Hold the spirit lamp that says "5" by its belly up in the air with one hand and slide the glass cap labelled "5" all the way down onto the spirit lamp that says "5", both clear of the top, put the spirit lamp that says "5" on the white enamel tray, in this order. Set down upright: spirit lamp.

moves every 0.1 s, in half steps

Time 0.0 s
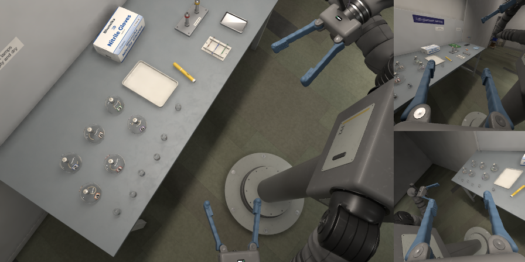C572 R561654347427550453467533588124e622678438 L530692266494514599600504506124e585750200

R500500500500500500460 L500500500500500500476
R497502500500500500460 L499500501
R496504501500500500460 L494502506
R480518506503498500500 L480510517496498499500
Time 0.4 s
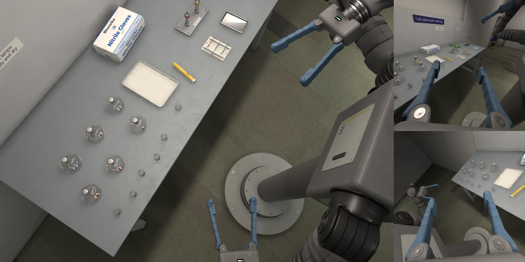C572 R561654347427550453467533588117e622678438 L529693266494514599600504506100e584750201

R463534511506496500500 L461520531490498499500
R441556517510492499460 L438530551486496497500
R422572521513490499467 L420538564482494496500e435484495
R414582524513488499500 L410542574480492494500
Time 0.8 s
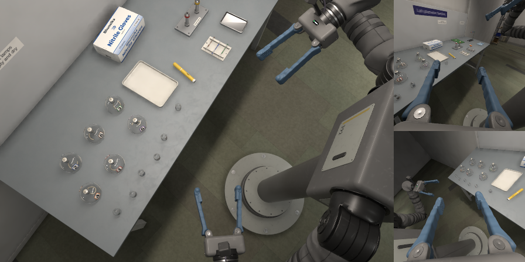C572 R550664351430554453462528588084e623684437 L518698275492523597600503507100e577748199

R410588526514488500500 L404544577479492496500
R411590524514490500500 L404544580479492496500
R411592524514490500500 L403546578479492496500e411472510
R412594523516490499500 L404546577479490496500e410472520
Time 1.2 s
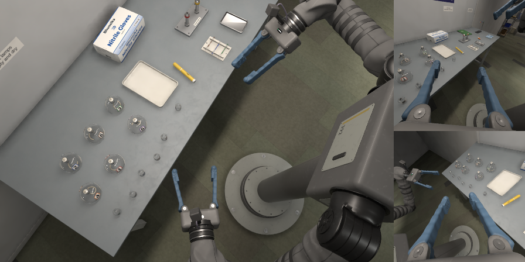C572 R535680355434559453456522587052e622692435 L502706289490535593599501510100e562743200

R415596523516490499500 L404546577479490496500e410472529
R417596522516490499500 L404544577479490496500e410468534
R418598520514490500500 L403544578479492496500e408466541
R419600519514488500500 L403544578479492496500e411466550
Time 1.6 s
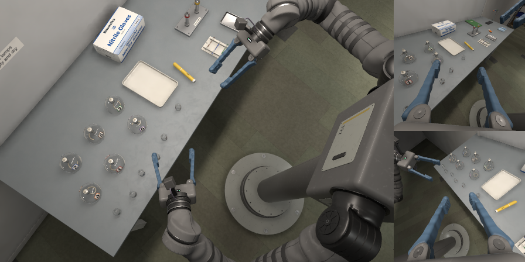C572 R520697359438564454450515586052e619697432 L486714304487547587599500514100e546738206

R422602519516488501500 L403546578479492496500e414466558
R424604517517488500500 L404546577479492496500e418464565
R428606516517490500500 L403544578479492496500e422464572
R428608513514490500500 L404546580479490496500e428464581
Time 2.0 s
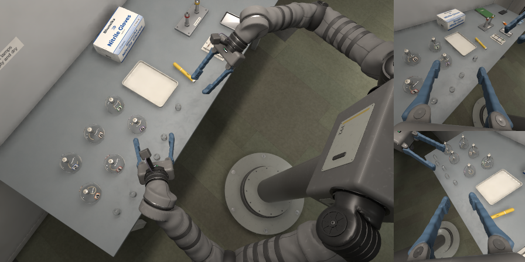C572 R507715362443569455444507583052e613702428 L469722317486558580598499518100e532731217

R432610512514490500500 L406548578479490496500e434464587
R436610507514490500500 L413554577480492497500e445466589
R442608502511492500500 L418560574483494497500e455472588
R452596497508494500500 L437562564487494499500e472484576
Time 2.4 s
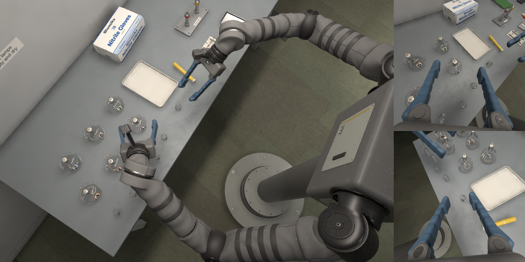C572 R496735364446572457439502579052e607707423 L455731331485567572598499521100e521725232

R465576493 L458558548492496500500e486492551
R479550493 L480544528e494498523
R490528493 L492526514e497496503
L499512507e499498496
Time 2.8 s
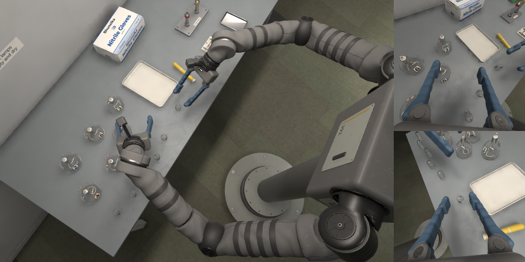C572 R493743363446573457438500579052e605711419 L451738336484569570597500523100e519724238

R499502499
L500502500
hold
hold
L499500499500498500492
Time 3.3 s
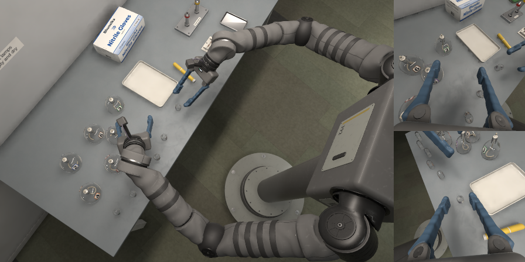C572 R493743363446573458438500579052e605711419 L451739336483569570597500523100e519723238

L497498500500496500500
L494496497499492499500
L489494494499486499500
L483492489499476499500e497494489
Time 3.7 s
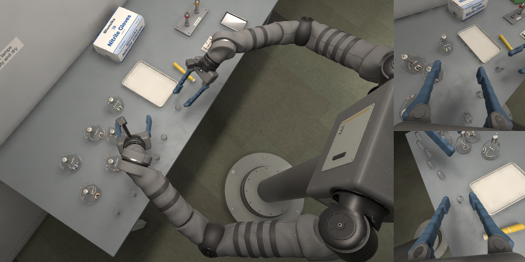C572 R493743363446573458438500579052e605711419 L450738336481570569596500527093e519723238

L476490485497466497500e493486479
L469490480497458497500e489476472
L466490480496456499500e484470473
L465494479496454499500e483464475
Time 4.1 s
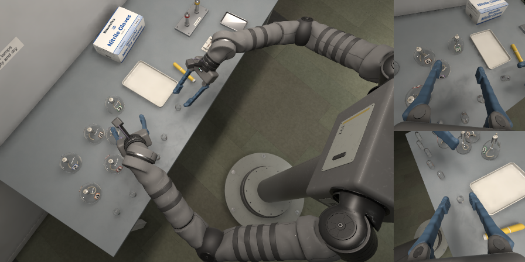C572 R493743363446573458438500579052e605711419 L445737333467571562588499548092e518720234

L466500477497454497500e480462480
L466504477497452497500e479460485
L467508476497454497500e480464494
L470508479497456497500e482466501
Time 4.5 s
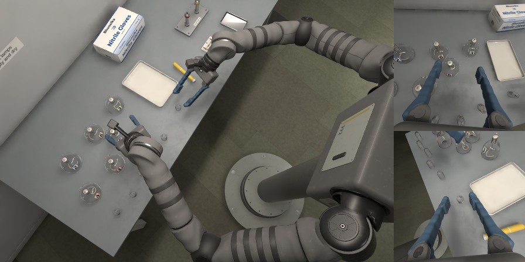C572 R493743363446573458438500579052e605711419 L439737329452573549571499571092e514714231

L474510480497464497500e484472507
L480508486497472497500e487476507
L489508492497482500500e490482504
L493504496497488500500e493484501
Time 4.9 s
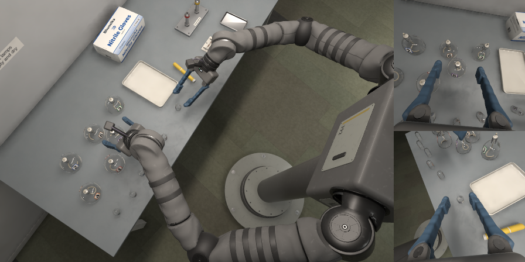C572 R493743363446573458438500579052e605711419 L435738326445574538556500583092e512709232

L497504497
hold
hold
hold
R499504499 L499504501
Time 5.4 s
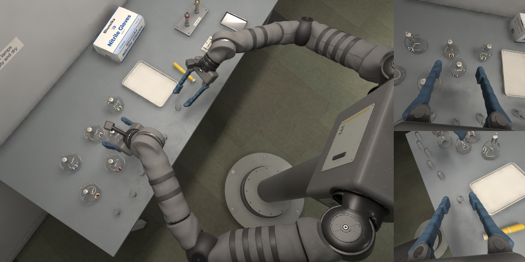C572 R493743363446573458438500579052e605711419 L434739326444575536554500584092e511708232

R497508497 L494512503e499494499
R493524493 L487536507e497492500
R487540490 L477560511501502499500e494490506
R483556486 L475576514e494494511
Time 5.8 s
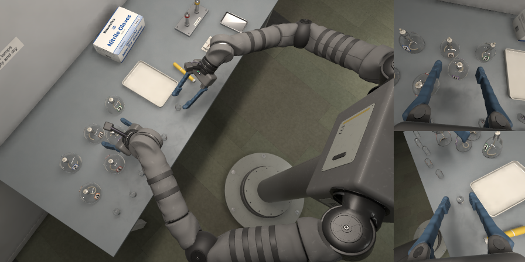C572 R491748362446573457438500579052e604713417 L432746328445575536554500584092e511707233

R482562485503500500500 L473576516e497502520
R484552487 L477566514501500501500e501510521
R489538489 L483552511
R493522496 L489532506
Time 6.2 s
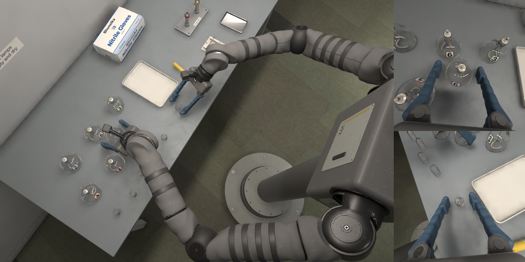C572 R488757359446573458438500579052e602716413 L428757330445575536555500584092e511708236

L496516504
hold
L500502500
R500500500
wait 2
R500500500500500500460 L500500500500500500460
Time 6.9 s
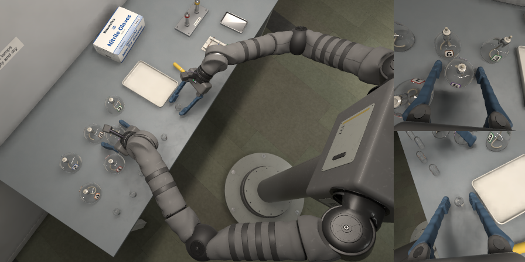C572 R488757359446573458438499579052e602717413 L428758330444575537555500584092e511709237

R500500500500500500460 L500500500500500500460
R500500500500500500460 L500500500500500500460
R500500500500500500460
R500500500500500500477
